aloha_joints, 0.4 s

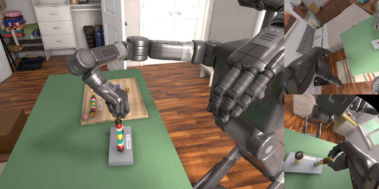R joints 97 25 -88 59 128 -106 -101, 491 -140 210, 0 0 -100, -79 61 0, 7, tips 16 35 124, 24 58 125, 6 57 125, -10 40 66, -21 39 60. L joints 131 54 -76 113 98 -104 60, 364 219 438, 0 0 -100, -100 0 0, 96, tips 15 12 123, 21 -106 124, 4 -106 125, -13 -107 122, -28 -104 102. Torso joints 321. Base. Camera 665 437 643, -37 -78 -51, -91 43 0
[2.284, 0.944, -1.333, 1.976, 1.708, -1.815, 1.052, 1.00, 0.015, 0.012, 0.123, 0.021, -0.106, 0.124, 0.004, -0.106, 0.125, -0.013, -0.107, 0.122, -0.028, -0.104, 0.102, 1.690, 0.437, -1.534, 1.022, 2.241, -1.853, -1.761, 0.08, 0.016, 0.035, 0.124, 0.024, 0.058, 0.125, 0.006, 0.057, 0.125, -0.010, 0.040, 0.066, -0.021, 0.039, 0.060, 0.321, 0.000, 0.000, 0.000]

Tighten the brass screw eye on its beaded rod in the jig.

[2.284, 0.943, -1.333, 1.976, 1.708, -1.815, 1.053, 1.00, 0.015, 0.012, 0.123, 0.021, -0.106, 0.124, 0.004, -0.106, 0.125, -0.013, -0.107, 0.122, -0.028, -0.104, 0.102, 1.681, 0.528, -1.516, 1.137, 2.249, -1.701, -1.536, 0.01, 0.014, 0.038, 0.124, 0.024, 0.052, 0.125, 0.006, 0.054, 0.125, -0.010, 0.040, 0.065, -0.021, 0.039, 0.060, 0.321, 0.000, 0.000, 0.000]
